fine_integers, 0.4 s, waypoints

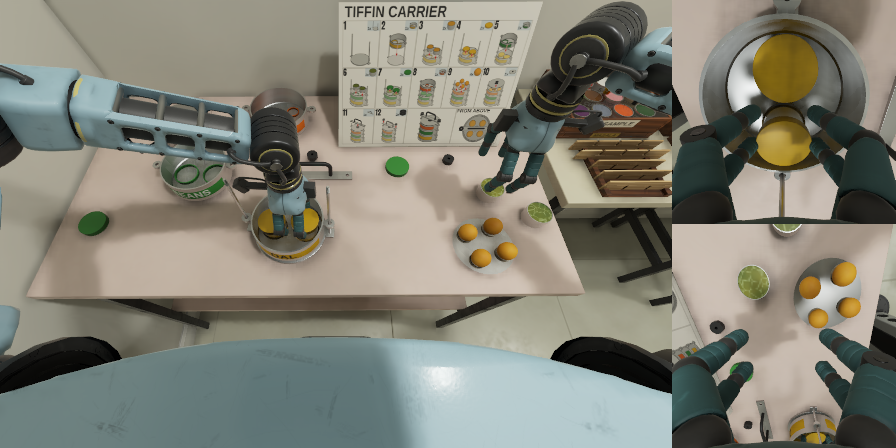R 443 -297 160, 0 0 -100, -100 10 0, 65, tips 19 -41 131, 19 41 131, -19 41 131, -19 -40 131. L 391 83 62, 0 0 -100, 100 -7 0, 42, tips 18 29 131, 19 -29 131, -19 -34 131, -19 34 131. Base. Head 0 63. Camera 117 -1 575, 45 0 -89, 0 -100 0
44343,-29744,16045,21085,-23271,-18,6510,1858,-4070,13084,1857,4059,13088,-1857,4080,13139,-1857,-4048,13137,39112,8309,6152,-22917,-21471,81,4234,1830,2933,13137,1857,-2921,13129,-1857,-3378,13138,-1857,3377,13137,0,0,0,0,10981

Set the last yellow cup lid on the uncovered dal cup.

44327,-29743,16049,21085,-23273,-22,6555,1858,-4091,13084,1857,4090,13073,-1857,4164,13113,-1857,-4133,13112,39126,8319,4835,-22929,-21499,69,6516,1830,4233,13137,1857,-4221,13129,-1857,-522,12239,-1857,430,12238,4,0,2,-14,10955
